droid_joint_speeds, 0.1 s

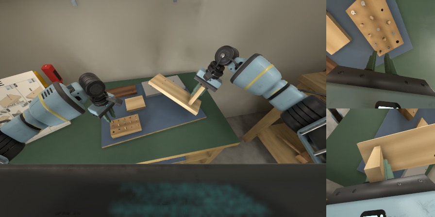R joints 78 32 -63 75 -89 89 -115, 532 -160 165, -9 41 -91, 45 83 33, 18. L joints 61 44 -57 100 65 -99 -70, 451 261 88, 0 0 -100, -89 45 0, 22. Torso joints 513. Base. Head 0 50. Camera 95 0 584, 64 0 -77, 0 -100 0

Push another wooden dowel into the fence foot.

[0.15, -0.24, -0.33, -0.23, -0.42, 0.08, -0.97, 1.00, 0.00, 0.00, 0.00, -0.01, 0.00, 0.00, 0.00, 0.80, 0.000, 0.000, 0.000, 0.00, 0.00, 0.00]
